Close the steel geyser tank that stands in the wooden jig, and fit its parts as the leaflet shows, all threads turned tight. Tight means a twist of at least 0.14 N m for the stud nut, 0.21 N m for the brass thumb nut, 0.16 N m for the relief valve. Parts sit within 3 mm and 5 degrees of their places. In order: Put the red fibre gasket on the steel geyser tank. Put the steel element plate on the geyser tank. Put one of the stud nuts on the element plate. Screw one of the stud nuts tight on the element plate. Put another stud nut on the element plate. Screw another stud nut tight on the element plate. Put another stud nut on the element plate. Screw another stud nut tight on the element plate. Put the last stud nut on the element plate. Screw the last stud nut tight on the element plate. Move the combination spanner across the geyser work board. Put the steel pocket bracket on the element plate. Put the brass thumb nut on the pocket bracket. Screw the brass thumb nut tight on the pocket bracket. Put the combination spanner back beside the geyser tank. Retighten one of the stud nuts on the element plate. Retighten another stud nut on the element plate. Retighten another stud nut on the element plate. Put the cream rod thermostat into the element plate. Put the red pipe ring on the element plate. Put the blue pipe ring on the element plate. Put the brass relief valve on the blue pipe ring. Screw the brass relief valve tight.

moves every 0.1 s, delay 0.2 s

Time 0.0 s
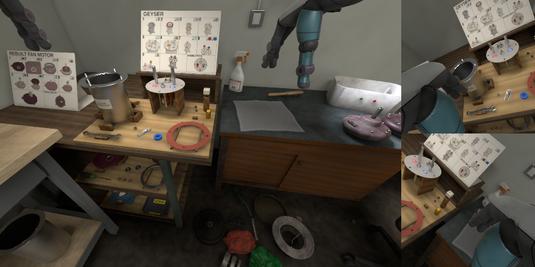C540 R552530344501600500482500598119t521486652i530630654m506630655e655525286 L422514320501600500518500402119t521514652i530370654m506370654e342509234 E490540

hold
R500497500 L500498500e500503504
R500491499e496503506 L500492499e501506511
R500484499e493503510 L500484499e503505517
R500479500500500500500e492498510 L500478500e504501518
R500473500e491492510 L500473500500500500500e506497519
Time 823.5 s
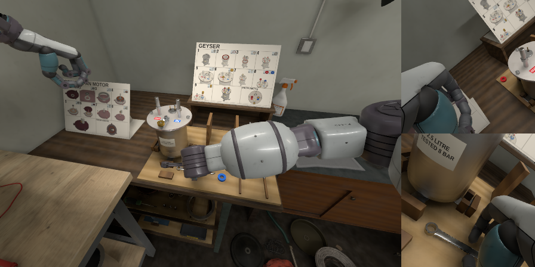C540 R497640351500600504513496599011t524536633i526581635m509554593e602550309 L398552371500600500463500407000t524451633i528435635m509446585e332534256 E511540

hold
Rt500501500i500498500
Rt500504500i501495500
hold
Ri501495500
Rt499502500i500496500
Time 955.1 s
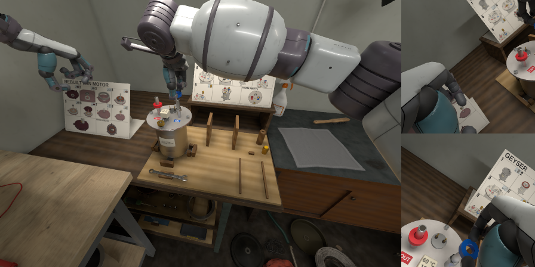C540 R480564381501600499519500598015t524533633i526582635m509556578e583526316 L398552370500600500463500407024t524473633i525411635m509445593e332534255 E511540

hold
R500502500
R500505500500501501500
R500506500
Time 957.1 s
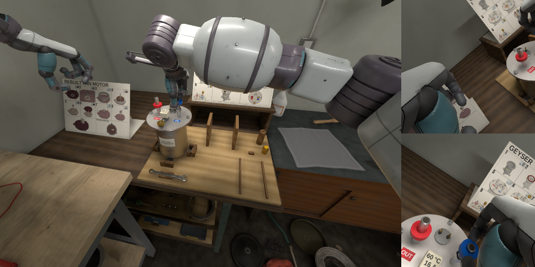C540 R480573381500600500520500598015t524533633i526582635m509556578e583531316 L398551370500600500463500407024t524473633i525411635m509445593e332534255 E511540

hold
R501502500
hold
R500500500
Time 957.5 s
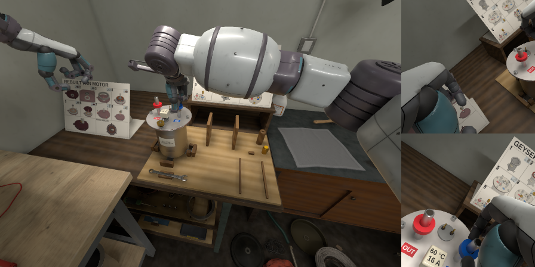C540 R480577380500600500519500598015t524533633i526582636m509556578e584533316 L398551370500600500463500407024t524473633i525411635m509445593e332534255 E511540

hold
R500502500
R500504500
R500506500
R500506500
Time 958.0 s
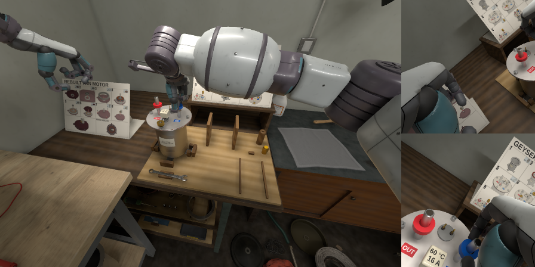C540 R480577381500600500519500598015t524533633i526582636m509556578e584533316 L398551370500600500463500407024t524473633i525411635m509445593e332534255 E511540

hold
R500504500500501500500
hold
hold
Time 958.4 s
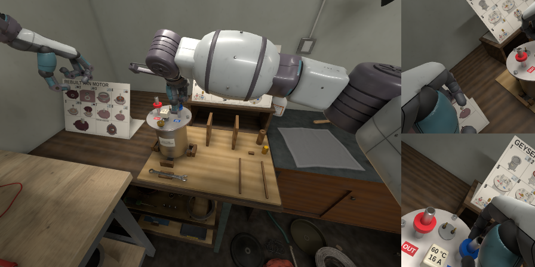C540 R480578381500600500520500598015t524533633i526582635m509556578e584535317 L398551370500600500463500407024t524473633i525411635m509445593e332534255 E511540

R500500501500500500500
hold
hold
hold
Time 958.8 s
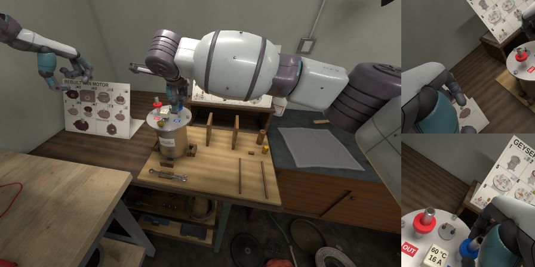C540 R480578381500600501520500598015t524533633i526582635m509556578e584534316 L398551370500600500463500407024t524473633i525411635m509445593e332534255 E511540

hold
R500500500
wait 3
R500501500t500503499i500495498
R500502500t500501500i500498500
R500504499t500499500i501500500
Ri500501500
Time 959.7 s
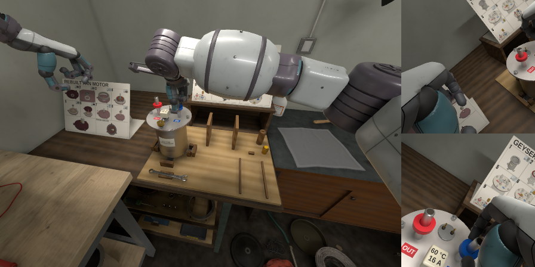C540 R480578381500600500520500598015t524533633i526582635m509556578e584534316 L398551370500600500463500407024t524473633i525411635m509445593e332534255 E511540

Rt500499500
Rt500499500i500501500
Rt500496501i500503500
Rt500493500i499507499m500499504
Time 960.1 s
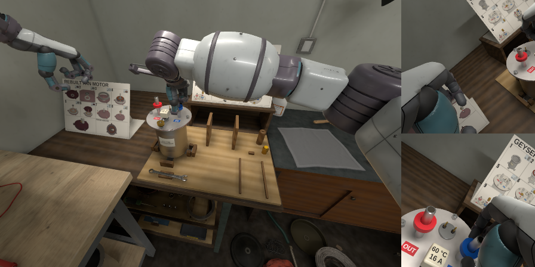C540 R480579380500600500520500598018t524532633i526584636m509556578e584535316 L398551370500600500463500407024t524473633i525411635m509445593e332534255 E511540

Rt500495500m500498509
Rt500499500i499502500m500498509
Rt500501500m500500508
Rm500500506
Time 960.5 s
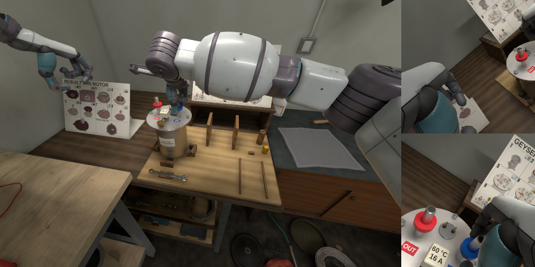C540 R480579380500600500520500598026t524526634i525590635m509554586e584535316 L398551370500600500463500407024t524473633i525411635m509445593e332534255 E511540

hold
Rm500500502
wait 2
R500490500
R500480500
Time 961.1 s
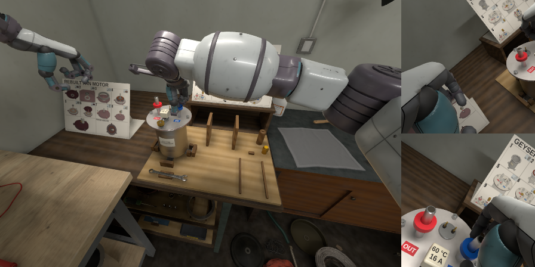C540 R480579380500600500520500598024t524527633i525589635m509554592e584535316 L398551370500600500463500407024t524473633i525411635m509445593e332534255 E511540

R500473500
R500474499e499484499
R500476500
R500480500
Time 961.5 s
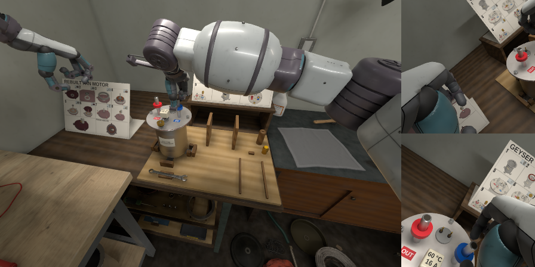C540 R480571381500600501520500598024t524527633i525589635m509554592e584530316 L398551370500600500463500407024t524473633i525411635m509445593e332534255 E511540

R500489500
hold
hold
hold
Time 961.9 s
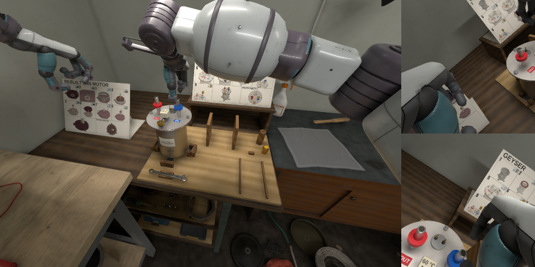C540 R480564380500600501520500598024t524527633i525589635m509554592e583527316 L398551370500600500463500407024t524473633i525411635m509445593e332534255 E511540

Rt500498504i499504506
Rt500487515i497517516
Rt501473519i497531517
Rt500468513i499529509
Rt499475504i500520501
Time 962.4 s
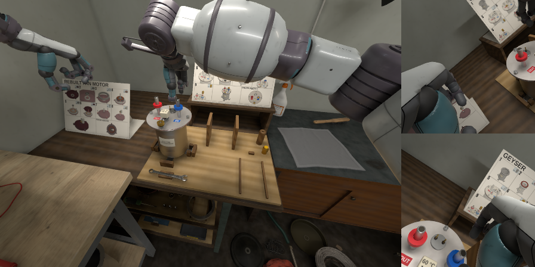C540 R480564380500600500520500598049t525513649i521610652m509554592e583527316 L398551370500600500463500407024t524473633i525411635m509445593e332534255 E511540

Rt497488499
Rt497494498
hold
hold
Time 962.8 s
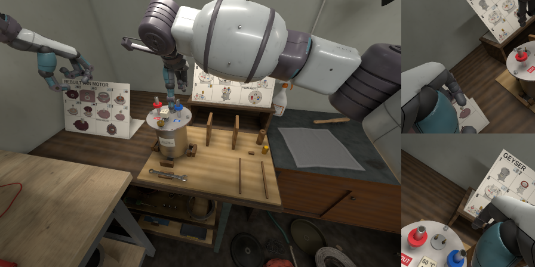C540 R480564380500600500520500598083t522488652i521629653m509554592e583527316 L398551370500600500463500407024t524473633i525411635m509445593e332534255 E511540

R512506499500502499500t500507501i500491502
R526513498500504499500t500511502i500487502
R539520497500506500500t500513501i500486501e530510491
R545523496500507501500t500512500i500489500e535510488
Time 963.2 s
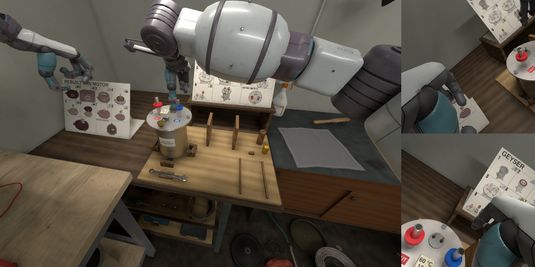C540 R485567380501600501523499597074t522493653i522621654m509554592e587529315 L398551370500600500463500407024t524473633i525411635m509445593e332534255 E511540

R549524495499508500500t500511500i500490500
R550525495499508500500t500510500i500490500
R550526495499509500500t500511500i500490500e536515483
R550526496500509499500t500511500i500490500e534513482
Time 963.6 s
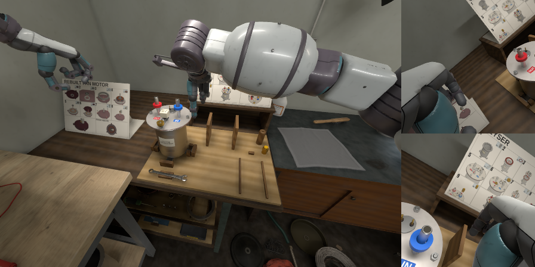C540 R505577378500600500534500594052t522508653i522606655m509554592e603535309 L398551370500600500463500407024t524473633i525411635m509445593e331534255 E511540

R550525496500508499500t500511500i500490500e534513480
R550526495500508500500t500510500i501490500e533513479
R550526495499509500500t500509500i500495500e532513478
R550526495499509500500t500502500i500496500e529513478
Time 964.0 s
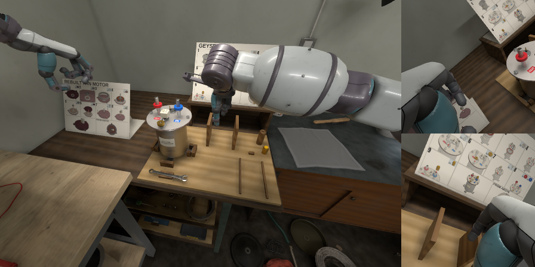C540 R524586377500600501544499590034t522520653i522595655m509554592e614539303 L398551370500600500463500407024t524473633i525411635m509445593e332534255 E511540

R550524496500508500500t500502500e529512476
R550526495500508499500i500498500e529511475
R550526495500509499500t500505499i501494499m500500498e527510475
R549525495500509500500t500501500i500499500m500500501
